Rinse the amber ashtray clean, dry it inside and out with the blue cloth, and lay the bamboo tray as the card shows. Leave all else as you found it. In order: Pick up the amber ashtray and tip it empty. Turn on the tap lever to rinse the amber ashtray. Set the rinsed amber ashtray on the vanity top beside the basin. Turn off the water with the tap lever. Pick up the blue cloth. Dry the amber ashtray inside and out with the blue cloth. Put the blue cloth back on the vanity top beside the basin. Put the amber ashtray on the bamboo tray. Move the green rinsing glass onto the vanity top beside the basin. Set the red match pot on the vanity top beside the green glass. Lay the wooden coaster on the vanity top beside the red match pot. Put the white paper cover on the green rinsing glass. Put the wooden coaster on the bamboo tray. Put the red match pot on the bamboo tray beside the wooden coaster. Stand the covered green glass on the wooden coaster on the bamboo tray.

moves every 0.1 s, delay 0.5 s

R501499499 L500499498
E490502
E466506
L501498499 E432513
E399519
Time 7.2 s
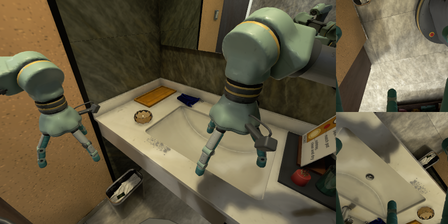C534 R534569314500600500407500537142t500418647i571541647m429541647e597528289 L429587330500600500593500464142t500582647i571459647m429459647e374523286 E522534

E377523
E372524
R501499498 E384521
E413516
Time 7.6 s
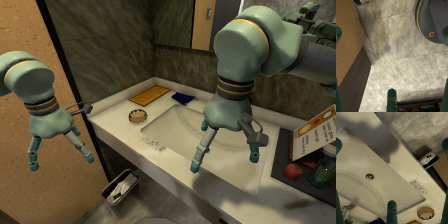C535 R524569317500600500403500526142t500418647i571541647m429541647e590528299 L418587322500600500597500474142t500582647i571459647m429459647e369523272 E515535

hold
hold
hold
hold
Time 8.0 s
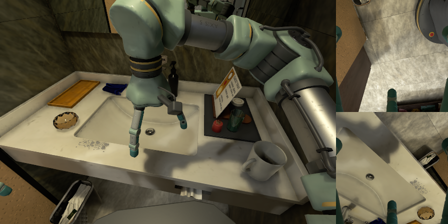C541 R479567318500600500403500476142t500418647i571541647m429541647e545526335 L384585271500600500597500525142t500582647i571459647m429459647e365521203 E486540

hold
hold
hold
hold
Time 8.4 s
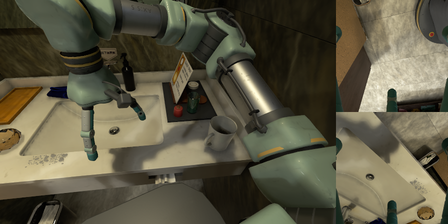C542 R464566313500600500409500459142t500418647i571541647m429541647e526525341 L379584250500600500591500541142t500582647i571459647m429459647e372521180 E476542

L501499499500499500500
L500500498501497499500
L498502498502495499500
L497504498502492498500
L496506498502489497500
L495508499503486495500
L495510499503484494500e494526493
L495512501504482493500e493531493
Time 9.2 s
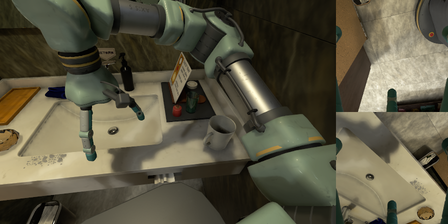C542 R464566313500600500409500459142t500418647i571541647m429541647e526525341 L379584250501600500590499543142t500582647i571459647m429459647e372522179 E476542

L496515503503481492500e492534496
L498517506503480491500e491538500
L499520510502480490500e490540504
L501520515502480489500e489543508
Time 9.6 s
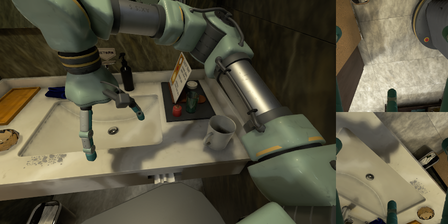C542 R464566313500600500409500459142t500418647i571541647m429541647e526525341 L377587249504600504584494554142t500582647i571459647m429459647e371527177 E476542

L504521519501480489500e488543514
L507521524500481489500e488543520
L509521528498482489500e487541527
Re499501500 L512519532497483490500e488537533
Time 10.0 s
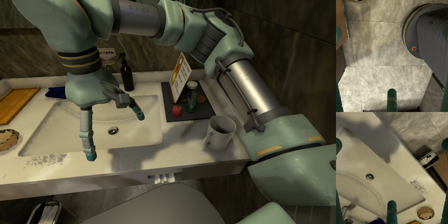C542 R464566313500600500409500459142t500418647i571541647m429541647e526525341 L376592251512599509570485570142t500582647i571459647m429459647e369539175 E476542

L514516536496484491500e488531539
L516513539495485493500e489525545
L517509542494487494500e490520550
L518506543493488497500e492514554
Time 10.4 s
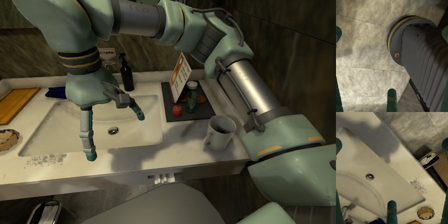C542 R464566313500600500409500459142t500418647i571541647m429541647e526525341 L377599258522596514550476583142t500582647i571459647m429459647e365552181 E476542

L517502542492489499500e493506554
L517498541492489502500e495497554
L515495539492489504500e497490552
L514491537492489506500e500486553
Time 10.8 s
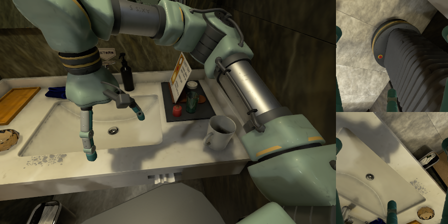C542 R464566313500600500409500459142t500418647i571541647m429541647e526525341 L381605269530594515532476592142t500582647i571459647m429459647e362561193 E476542

L512489533493490508500e502481549
L509488530493490509500e503478546
L506486527494491510500e506474540
L504485524495490511500e506474536
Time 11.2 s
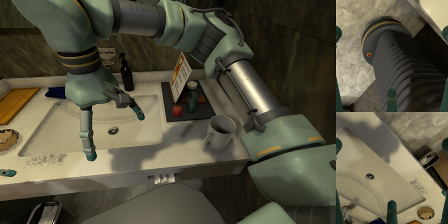C543 R464566313500600500409500459142t500418647i571541647m429541647e526525341 L386606283530595510519484597142t500582647i571459647m429459647e360561210 E476542

L502484521496491511500e507473531
L501484518497491511500e508473528
L500486514498492510500e508477524
L500486512498494509500e507480519
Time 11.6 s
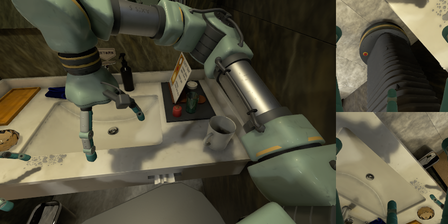C543 R464567313500600500409500459142t500418647i571541647m429541647e526526341 L389604294521598505509494599142t500582647i571459647m429459647e360555225 E476542

L499488509499495507500e506484515
L499491506499496505500e505487511
L500494503
L501496501500499502500
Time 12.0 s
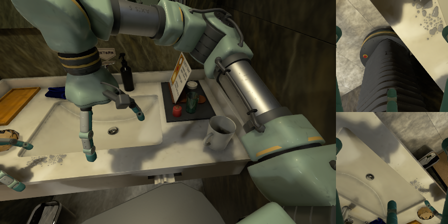C543 R464566313500600500409500459142t500418647i571541647m429541647e526525341 L389599301509600501499499600142t500582647i571459647m429459647e362546234 E476542

hold
hold
hold
hold
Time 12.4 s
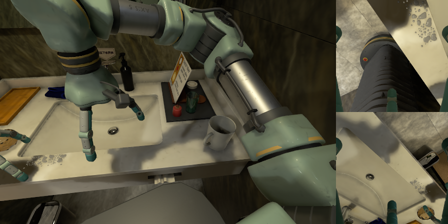C543 R464566313500600500409500459142t500418647i571541647m429541647e526525341 L388596304501600500493500600142t500582647i571459647m429459647e364541238 E476542

hold
L502498499
L502497499
hold
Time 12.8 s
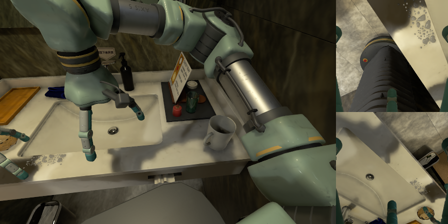C543 R464566313500600500409500459142t500418647i571541647m429541647e526525341 L388595304500600500493500600142t500582647i571459647m429459647e364540238 E476542

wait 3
B503505498
B509515494
B517526488
R495500500 B524537484
L496502500 B529545480
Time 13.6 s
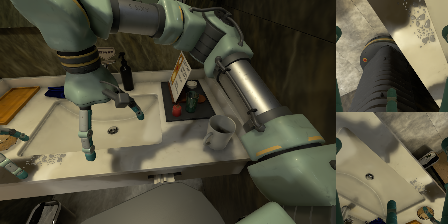C543 R464566313500600500409500459142t500418647i571541647m429541647e526525341 L388595304500600500493500600142t500582647i571459647m429459647e364540238 E476542

B533551478
B536554476
B536555476
B534553476
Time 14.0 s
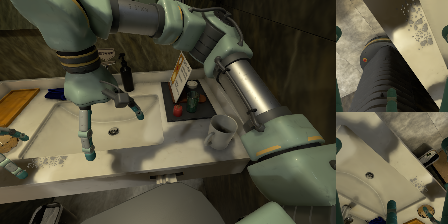C542 R463566313500600500409499459142t500418647i571541647m429541647e522525342 L387594304499600500493500600142t500582647i571459647m429459647e359540240 E476542

B531548478
B527541481
B521533486
B514522491
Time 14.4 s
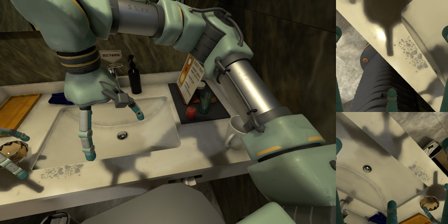C542 R464566313500600500409500459142t500418647i571541647m429541647e523525341 L388595304500600500493500600142t500582647i571459647m429459647e361540240 E476542

B507511495
hold
hold
hold
